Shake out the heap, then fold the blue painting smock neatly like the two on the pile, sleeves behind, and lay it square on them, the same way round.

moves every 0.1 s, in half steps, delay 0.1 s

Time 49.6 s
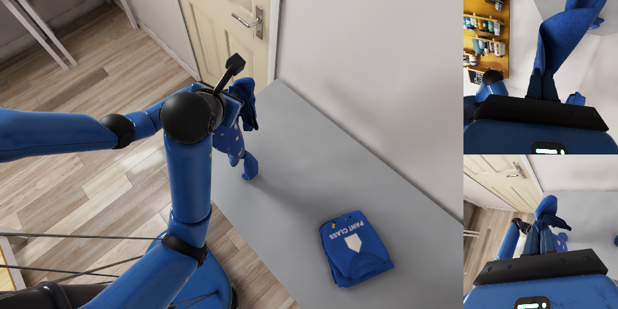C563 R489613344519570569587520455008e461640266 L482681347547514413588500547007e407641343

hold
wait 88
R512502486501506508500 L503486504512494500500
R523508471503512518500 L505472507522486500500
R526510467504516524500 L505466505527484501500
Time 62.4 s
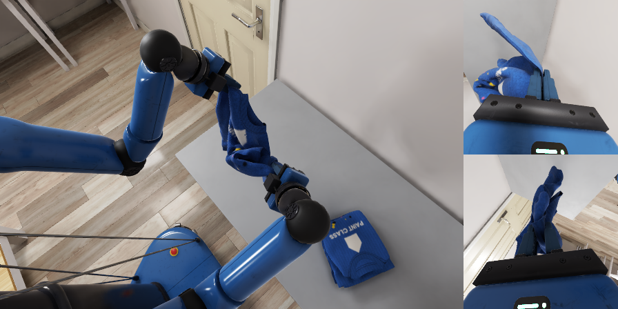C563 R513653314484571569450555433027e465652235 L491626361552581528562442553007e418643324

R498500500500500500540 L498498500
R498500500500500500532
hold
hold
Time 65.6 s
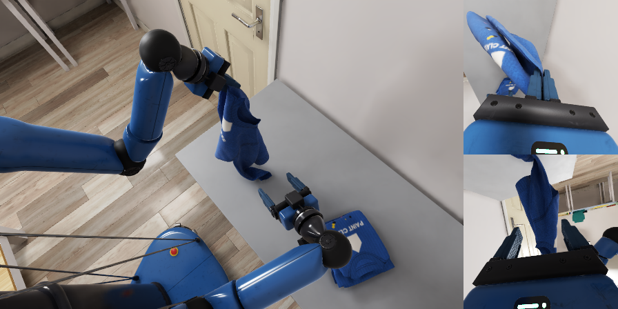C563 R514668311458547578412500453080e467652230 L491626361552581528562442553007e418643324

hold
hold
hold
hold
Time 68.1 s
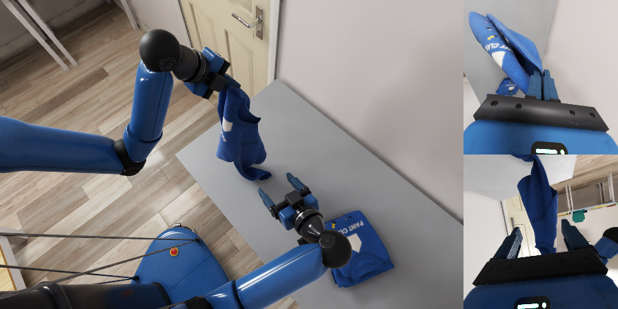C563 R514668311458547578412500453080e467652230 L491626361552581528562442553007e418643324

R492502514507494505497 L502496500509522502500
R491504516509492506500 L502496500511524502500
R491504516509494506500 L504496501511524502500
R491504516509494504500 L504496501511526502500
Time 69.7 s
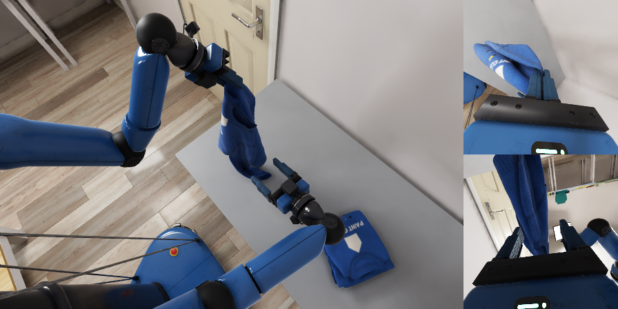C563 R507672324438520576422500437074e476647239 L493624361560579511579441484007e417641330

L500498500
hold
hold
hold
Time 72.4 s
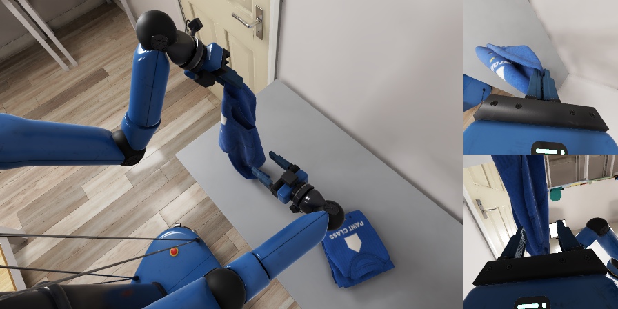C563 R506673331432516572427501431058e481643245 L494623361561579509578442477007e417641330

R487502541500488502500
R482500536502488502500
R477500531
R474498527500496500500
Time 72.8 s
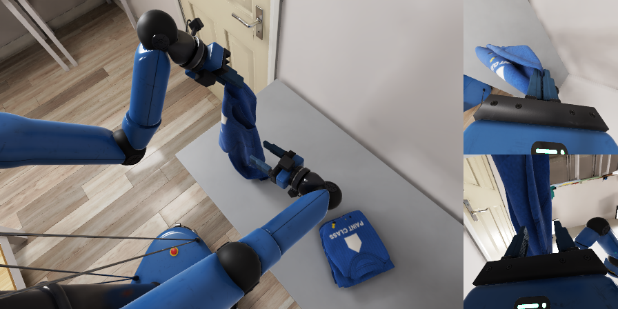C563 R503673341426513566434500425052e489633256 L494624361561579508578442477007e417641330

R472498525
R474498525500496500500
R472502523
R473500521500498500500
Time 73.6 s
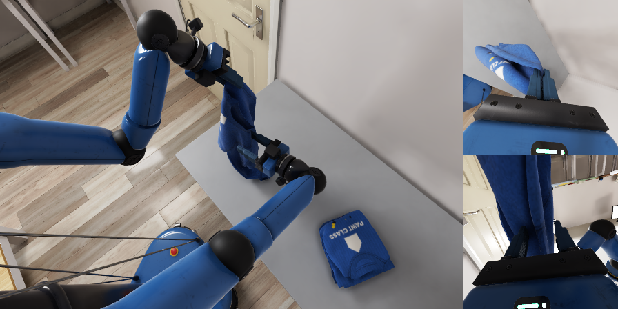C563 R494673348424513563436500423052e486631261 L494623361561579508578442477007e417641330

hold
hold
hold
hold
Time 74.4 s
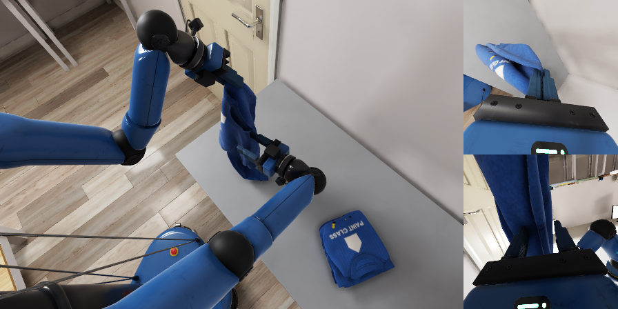C563 R494673348424513563436500423052e486631261 L494623361561579508578442477007e417641330

hold
hold
R500500500500500500484
hold
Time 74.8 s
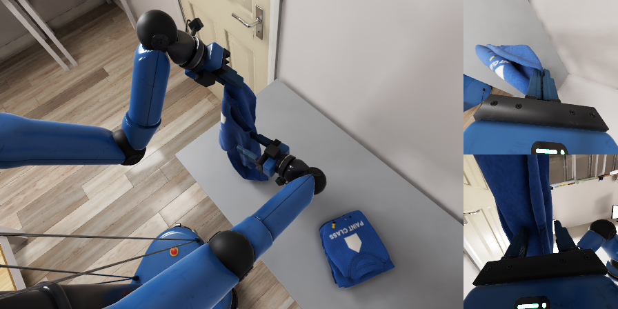C563 R494673348424513563436500423052e486631261 L494623361561579508578442477007e417641330

hold
hold
R500498500500500500484
hold
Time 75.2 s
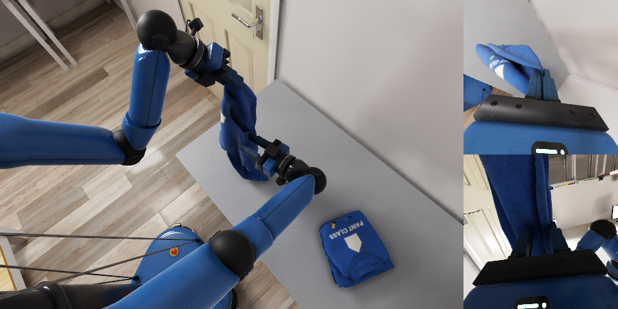C563 R494673348424513563436500423029e487631261 L494623361561579508578442477007e417641330

R498500498500500500497
R498500498
hold
R500498500500500500490
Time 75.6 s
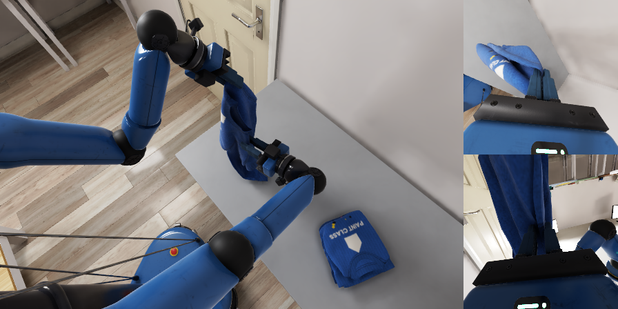C563 R494673348424513563436500423019e486631261 L494623361561579508578442477007e417641330

R500500500500500500490
R500500500500500500495
R500498500500500498495
hold
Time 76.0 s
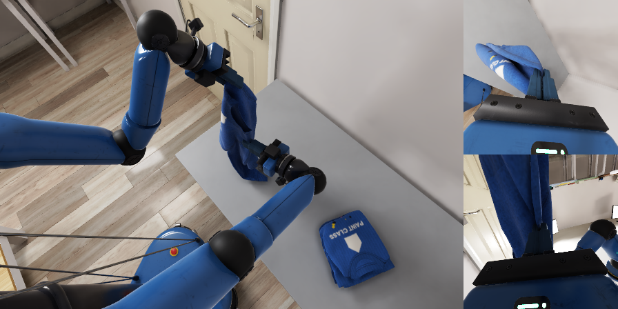C563 R494673348424513563436500423003e486631261 L494623361561579508578442477007e417641330

hold
hold
R500500500500500500490
hold
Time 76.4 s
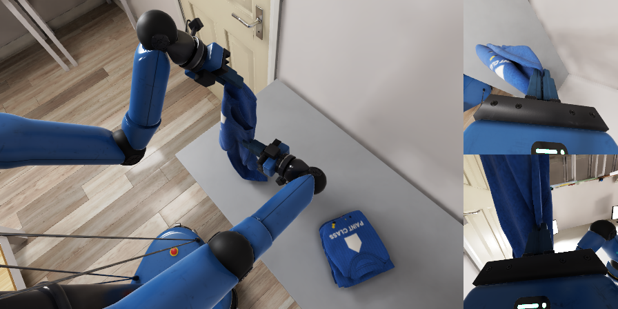C563 R494673348424514563436500423003e486631261 L494623361561579508578442477007e417641330

hold
hold
hold
hold
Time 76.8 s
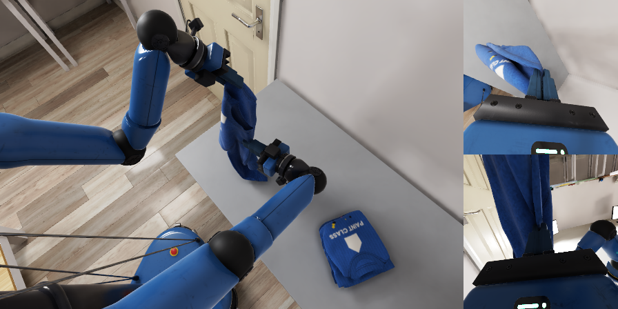C563 R494673349424514564436500423003e486631261 L494623361561579508578442477007e417641330

hold
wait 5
R509492492499504492500 L498498502500494500500
R519482484497510484500 L499496504498490498500
R523478480498514480500 L499496504498488498500
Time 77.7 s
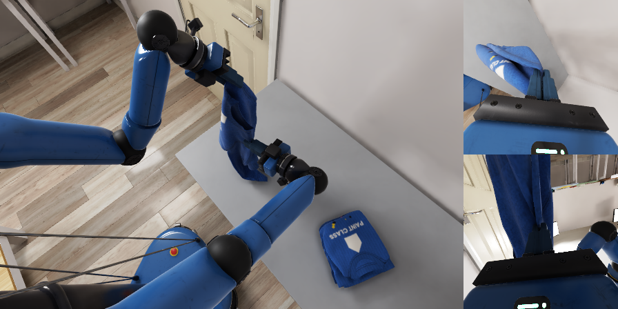C563 R495673348425516564435501424003e485633259 L494623362561579509579442478007e417641330

R525476479498516478500 L499496504498486498500
R527474479498516478500 L499496504495484497500
R527472481498516476500 L499496506495484497500
R527472481498516476500 L499496506498486498500
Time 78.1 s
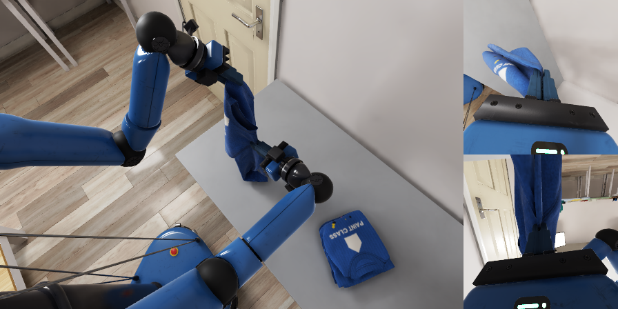C563 R501667343439531573427513433003e477643249 L494623363561578514579440490007e418641330

R527472483498518476500 L499496506498486498500
R525470483498518478500 L499494506496484499500
R525468481498516478500 L499494504496484499500
R525468481498516476500 L499494504498486498500
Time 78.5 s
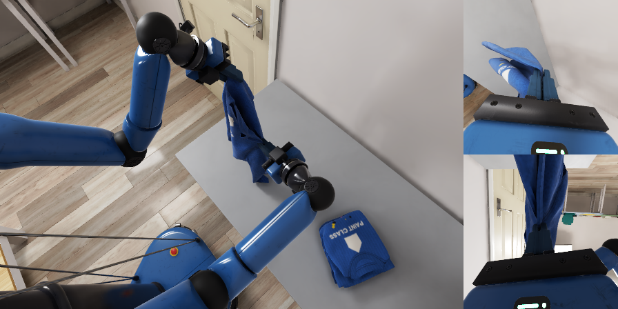C563 R507661339455542579422525443003e472647243 L494622365560578519579439501007e418641329

R525468483498516476500 L499494504498486498500
R526468485498516476500 L499494506496486499500
R524468485496516476500 L501496506496484499500
R524466485494514477500 L501496506497484496500
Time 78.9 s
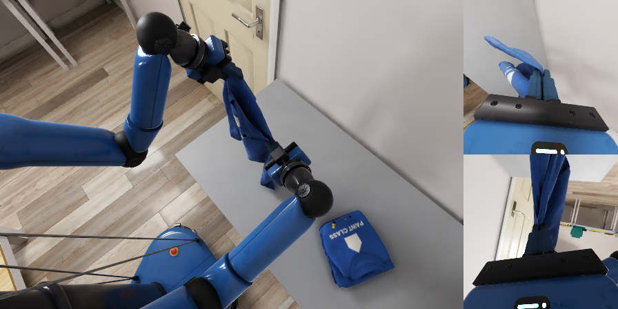C563 R513654335474551582421538452003e469650240 L494621366558578523578438511007e419640329

R521466484488514478500 L501494504497486496500
R521466484484512479500 L498494502498488498500
R521466484484512479500 L499494504498488498500
R521464484484512479500 L501494504497488496500
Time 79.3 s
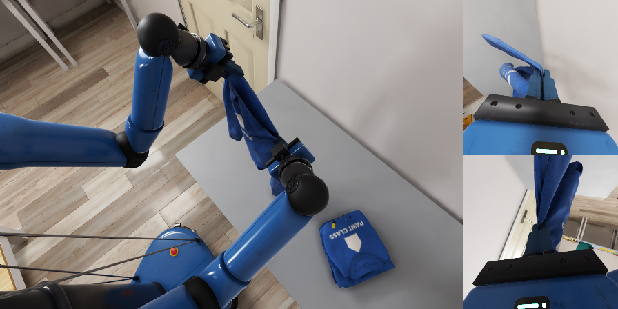C563 R518646331492562578424547455003e469649241 L494620367557577528575437520007e420640328

R521462484482512479500 L501494504497488496500
R521462484482512479500 L499494504498486498500
R521462484484512479500 L499494504498486498500
R521460484484512479500 L501494504498488498500
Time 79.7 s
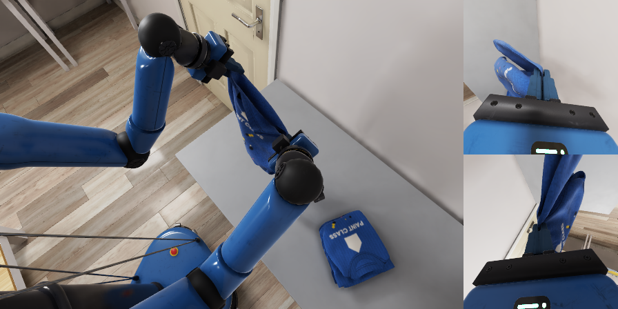C563 R523639328507570571427552456003e471647245 L494619368556577531572436528007e421640328

R522458486482512479500 L501492504497488496500
R520458486482512479500 L499492504497486496500
R518456487482512479500 L498492502498488498500
R520456486484512479500 L500492502498488498500
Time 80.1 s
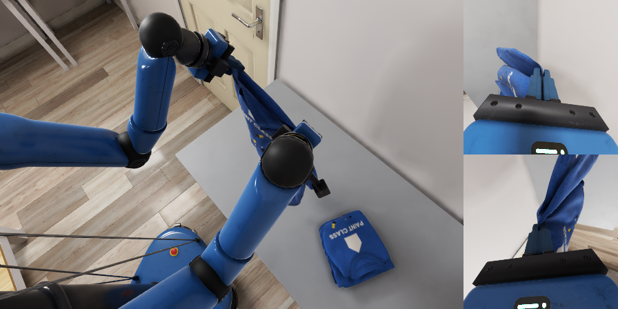C563 R528629325527577558432558455003e474644251 L494618369554576536567436537007e422639327

R520456486484512477500 L501492504495486497500
R518454485482514477500 L501494504495486497500
R518452485482514477500 L499494504498488498500
R512464490487510484500 L498494502500492498500
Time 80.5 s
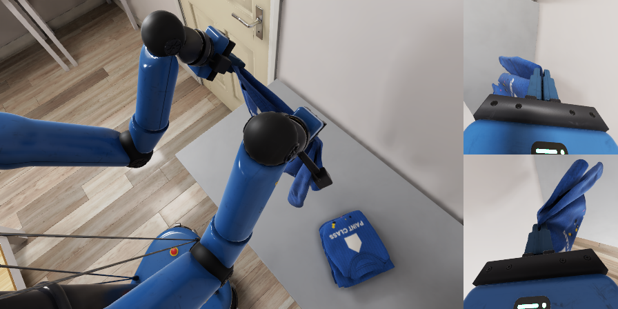C563 R532621322543578546437562453003e475639259 L494616369552577538562436544007e424638327

R506482497 L498496500500496500500
hold
R502500498500500498500
hold
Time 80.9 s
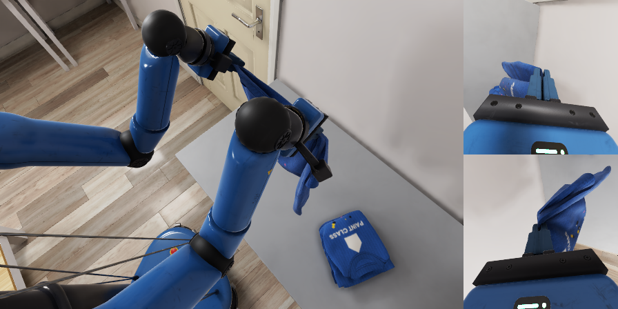C563 R533616321550577540439564452003e476637263 L494616370550577540560436547007e425637327

hold
hold
hold
hold
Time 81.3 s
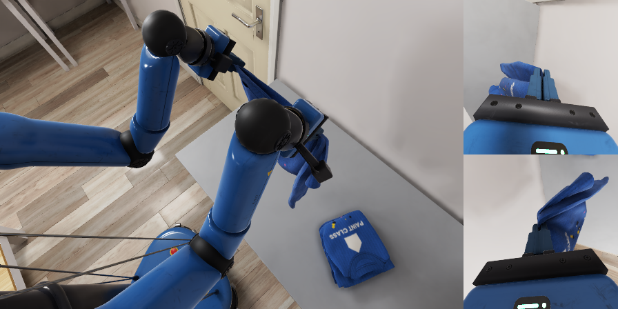C563 R533616321550577540440564452003e476637262 L494616370550577540561436547007e425637327

hold
hold
hold
hold
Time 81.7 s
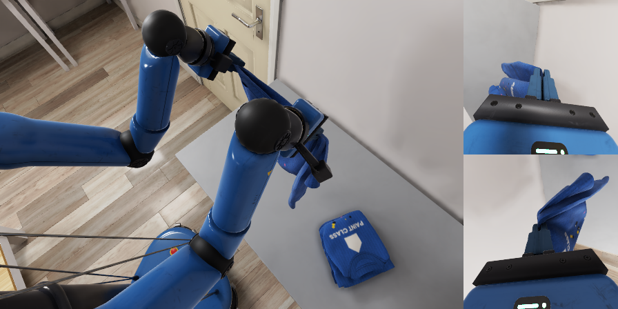C563 R533616321550577540440564452003e476637262 L494616370550577540561436547007e425637327

hold
hold
hold
hold
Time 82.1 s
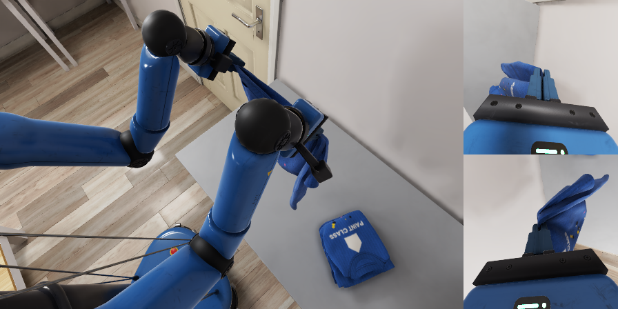C563 R533616321550577540440564452003e476637262 L494616370550577540561436547007e425637327

hold
hold
hold
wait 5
R491522506508496509500 L500502498502506500500
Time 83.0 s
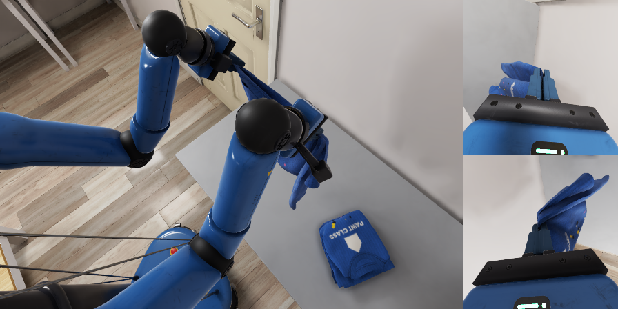C563 R533616321550577540440564452003e476637262 L494616370550577540561436547007e425637327

R480544514515490518500 L501504496502512502500
R477552516518488521500 L501506494503514504500
R477550516518488521500 L499506494505514503500
R477550516518488521500 L499506494505514503500
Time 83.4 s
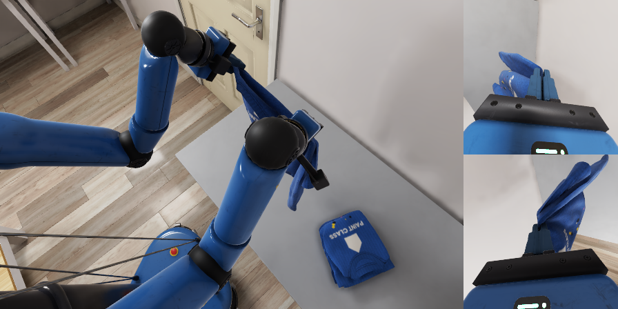C563 R530625324537578551435561455003e474641257 L495617369553577537565436540007e424638327

R477548516518488521500 L499506494505514503500
R477544516518486521500 L499506494502514502500
R475542517518486521500 L499506494502514502500
R475542517518488521500 L501504494505514503500
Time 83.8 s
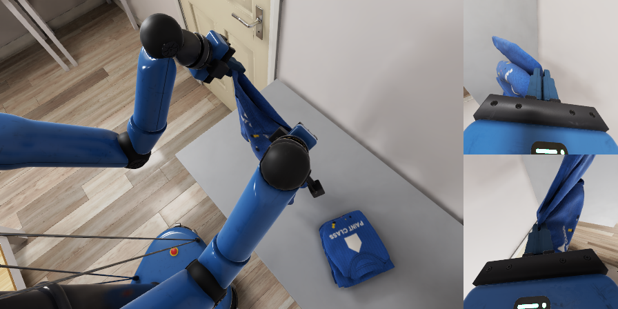C563 R525635328519575564430556456003e472645250 L495618368555577533570436531007e422639327

R477542516516488521500 L501504494505514503500
R477540516516488521500 L499504494502514502500
R477538516518488521500 L499504496502514502500
R477534516518488519500 L499504496505514503500
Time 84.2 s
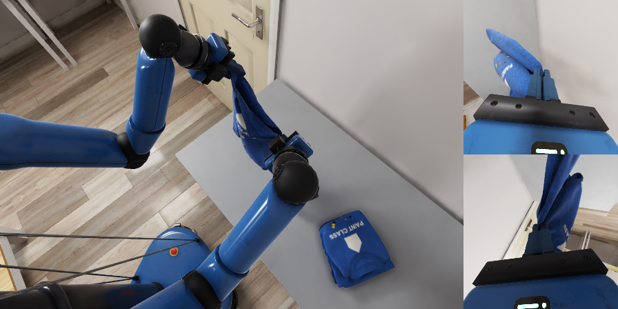C563 R520644331504569573426551456003e469648244 L495619367556577530574437523007e421640327

R477534516518488519500 L499504494505514503500
R477532516518488521500 L499504494503514504500
R476532515516488521500 L499504494503514504500
R476530515510488523500 L499502496504514501500
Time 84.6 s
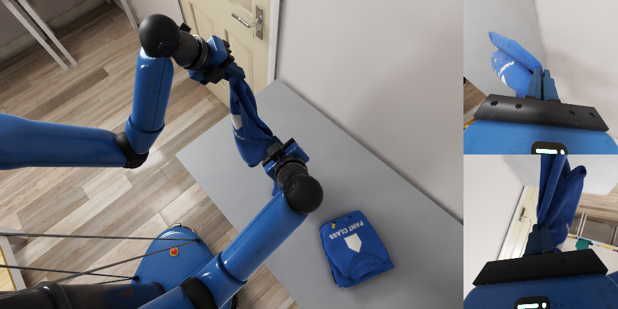C563 R514652336484556582422544455003e467650240 L495621365558578526578438511007e420640328

R474530515506486523500 L499502494502514502500
R474528515504484524500 L497502494502514502500
R474528515502482524500 L499504494502514502500
R474528515502482524500 L499504496502512502500
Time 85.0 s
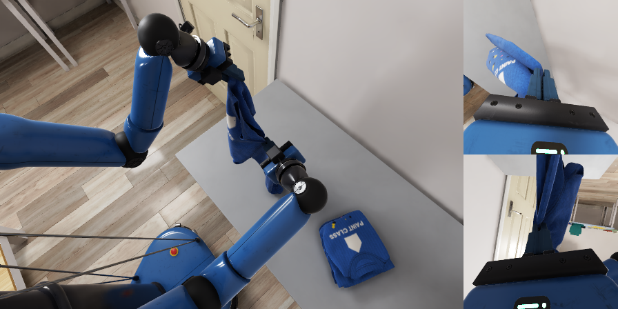C563 R509659339466547581421532448003e468650241 L494621364559578521579439501007e419640328

R476526513504484524500 L499502496502512502500
R474526513504484524500 L497502494502514500500
R474524515502484524500 L497502494502514500500
R474524515502484524500 L497502494502512502500
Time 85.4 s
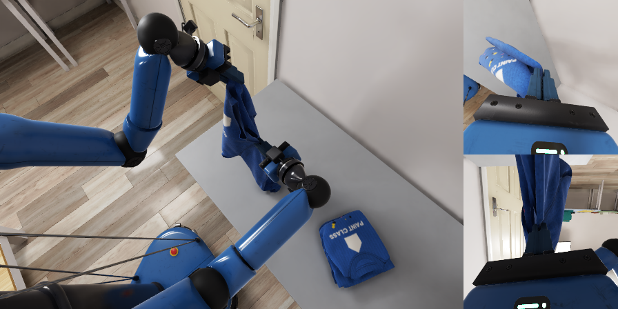C563 R503665342448537577424520439003e472647245 L494622363561578516579440492007e418641329

R476522513502484522500 L499502494502512502500
R476520513502484522500 L499502494502514502500
R476520515502482524500 L499502494502514502500
R476518515502484524500 L497502496502512502500
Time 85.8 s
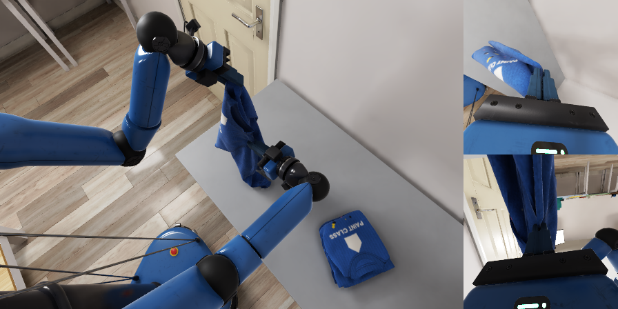C563 R498670345433524570429508430003e478642251 L494623362561578512579441483007e418641330

R478516512502486520500 L497502496502512502500
R485510507502490512500
hold
hold
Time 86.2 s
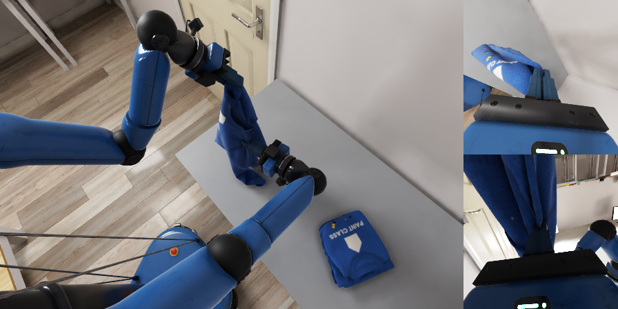C563 R494673348424514564436501423003e485633260 L494624362561579509578442477007e417641330

R499500496498500500500
R500500498
hold
hold
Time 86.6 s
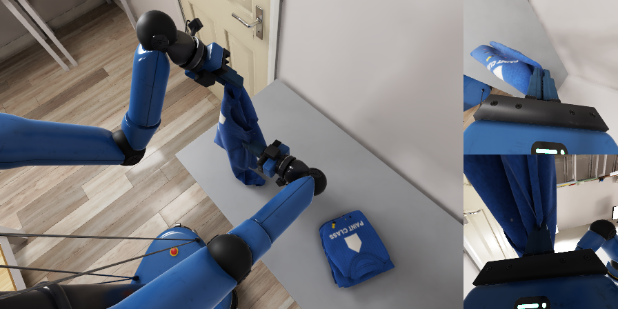C563 R494673348424514564436500423003e485633260 L494623361561579509578442477007e417641330

R498500500500500502519
hold
hold
hold
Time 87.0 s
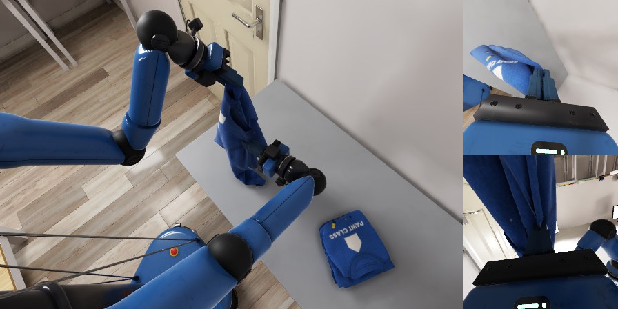C563 R494673348424513564436500424003e485633260 L494624362561579509578442477007e417641330

hold
hold
hold
hold
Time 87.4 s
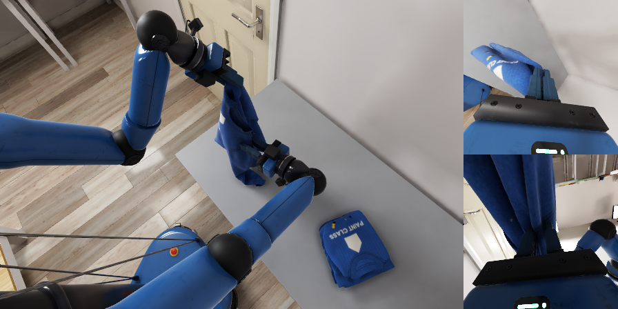C563 R494673348424513564436500423022e485633260 L494623362561579509578442477007e417641330

hold
hold
hold
hold
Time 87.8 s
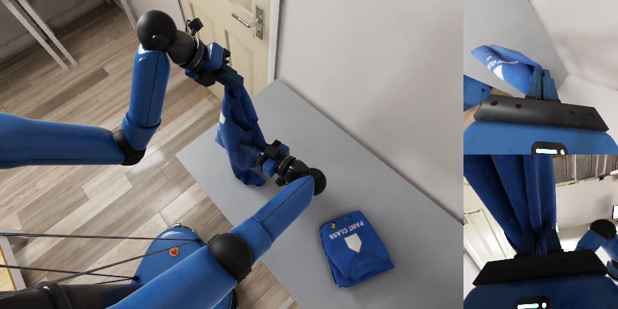C563 R494673348424513564436500423022e485633260 L494623362561579509578442477007e417641330

hold
hold
hold
hold
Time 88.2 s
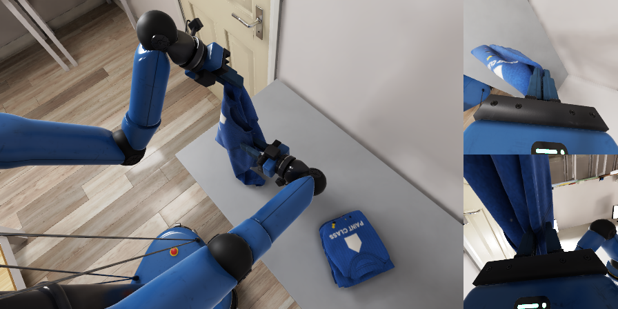C563 R494673348424513564436500423022e485633260 L494623362561579509578442477007e417641330

hold
hold
hold
hold
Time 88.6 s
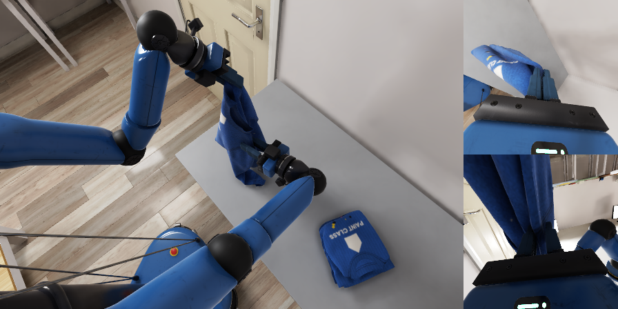C563 R494673348424513564436500423022e485633260 L494623362561579509578442477007e417641330

hold
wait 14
R501500496
R502500489
R500500488500498498500
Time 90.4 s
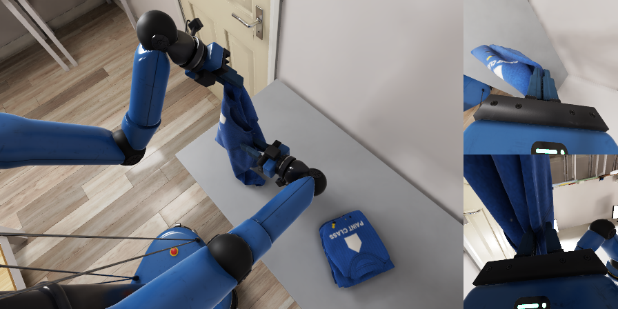C563 R494673347424513564436500423022e485633260 L494623362561579509578442477007e417641330

R500500490
R501498494
hold
hold
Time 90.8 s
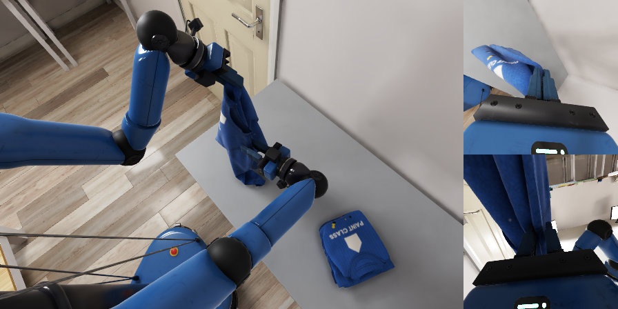C563 R494673345424514563436500423022e485634258 L494623362561579509578442477007e417641330

hold
hold
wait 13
R499500496
R501500492
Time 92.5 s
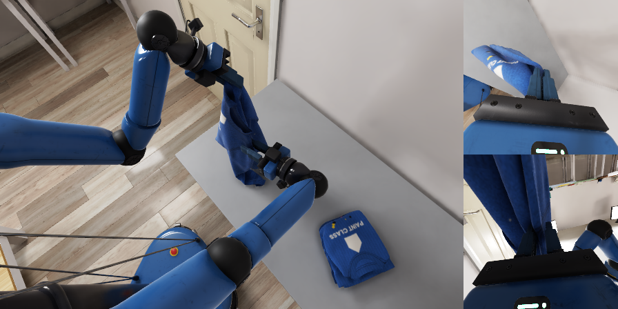C563 R494673345424514563436500423022e485634258 L494623362561579509578442477007e417641330

R502500491500502500500
R502500491
R501500492
R501498494
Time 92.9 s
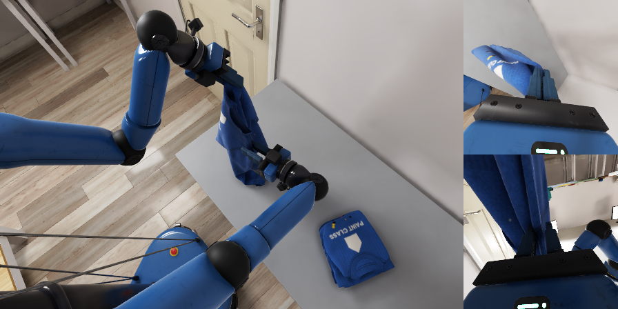C563 R495673344424514564436500423022e484636257 L494623362561579509578442477007e417641330

R499500496
hold
hold
hold
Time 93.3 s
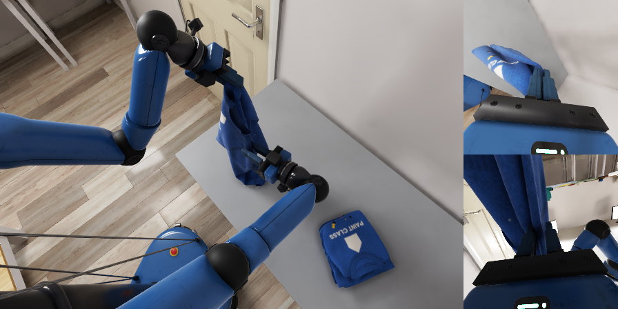C563 R495673343424514564436500423022e483636256 L494623362561579509578442477007e417641330

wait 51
R502498502500500502492
R505498505500500502486
R505500507500500500500
R505500507
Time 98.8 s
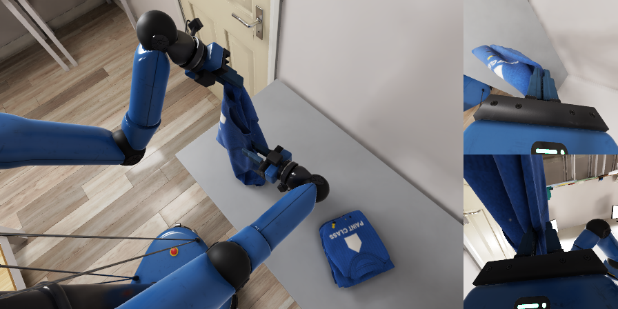C563 R495673343424513564436500423022e485635257 L494623362561579509578442477007e417641330

hold
hold
hold
R500498500500500500495
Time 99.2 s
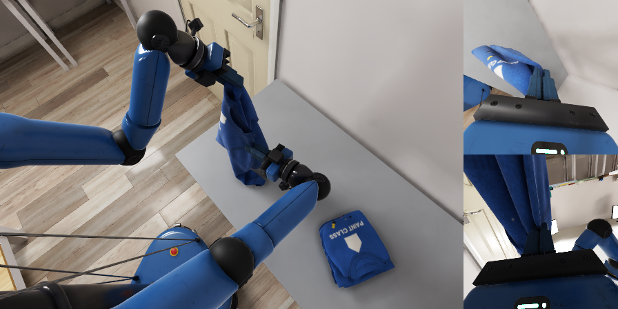C563 R496674344424514564436500423006e486633258 L494624362561579509578442477007e417641330

hold
hold
hold
hold
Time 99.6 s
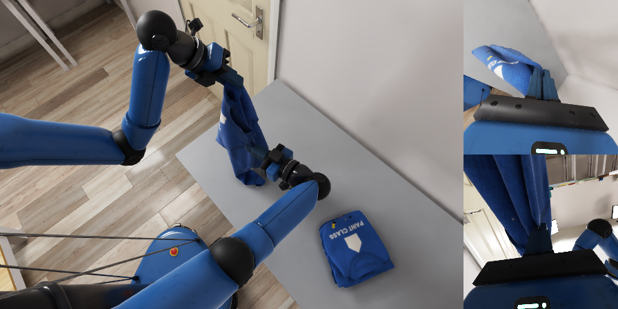C563 R496673345424514564436500423002e486633258 L494623362561579509578442477007e417641330

hold
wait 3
R509490494498506490500 L498498502500496498500
R520480488496514478500 L499496504498488498500
R521476484498516476500 L499494504496486499500
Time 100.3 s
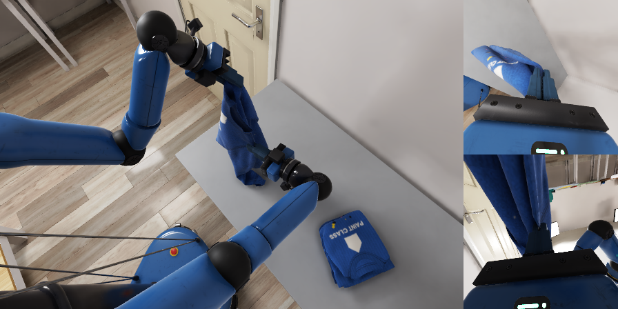C563 R498672344427519566433502426002e484636256 L494623362561578510578441480007e417641330

R521474484498516476500 L498494502496486499500
R524472485498516476500 L497496505498486498500
R524472487498516476500 L499496506498484498500
R522472488498516478500 L499496508496484499500
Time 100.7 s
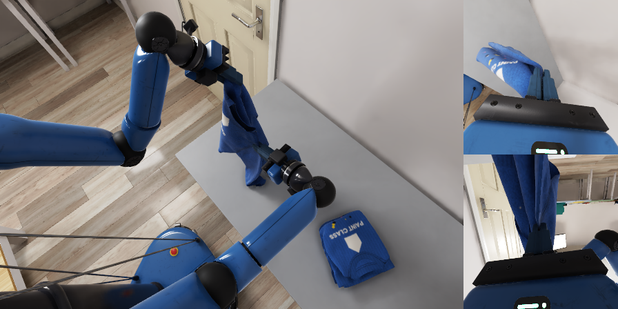C563 R503666340441533574426514434002e477644247 L493623363561578515579440490007e418641330

R522472488498516478500 L499496508496486499500
R524470487498516476500 L499496504498486498500
R524468485498516476500 L499494504498486498500
R522468486498516476500 L501494504495486497500
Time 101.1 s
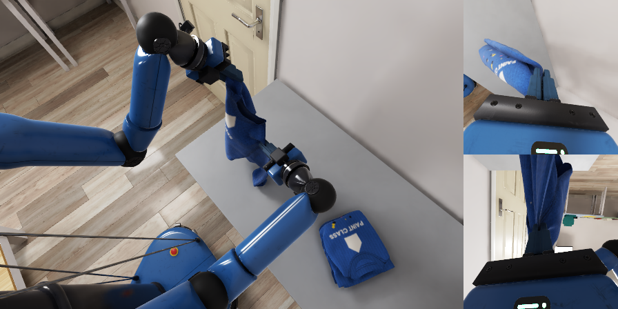C563 R509660338457544579422526443002e472648243 L494622365560578520579439501007e418641329

R522468488498516476500 L501494504495486497500
R522468488498516476500 L499494504498486498500
R522466488496516476500 L499494504498486498500
R522466488492516477500 L501494504496486499500
